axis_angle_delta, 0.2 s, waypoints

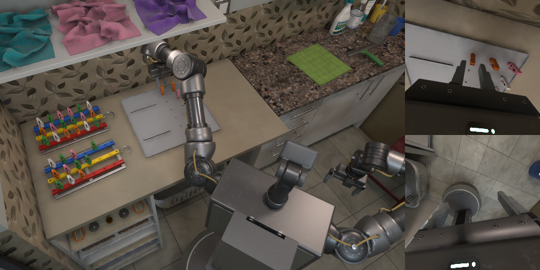R 387 -244 882, 0 0 -100, 0 -100 0, 110. L 464 685 941, -1 0 -100, 82 -57 -1, 30. Base. Camera -390 67 1977, 53 23 -81, 47 -88 6

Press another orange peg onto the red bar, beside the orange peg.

right position: 0.0 0.0 0.0
left position: 0.0 0.0 -0.3; rotation: 0.05 -0.45 0.89 0.1
base: 0.0 0.0 0.0
